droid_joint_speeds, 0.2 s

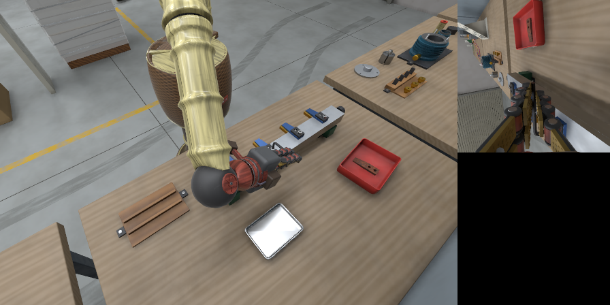R joints 43 50 21 55 50 92 -45, 647 -287 1030, 22 84 -50, -13 -48 -87, 5. Torso joints 274. Base. Camera 720 -649 1501, -37 48 -80, 81 59 -3

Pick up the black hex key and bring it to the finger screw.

[0.10, -0.32, 0.19, 0.34, 0.22, -0.38, -0.01, 1.00, 0.000, 0.000, 0.000, 0.00]
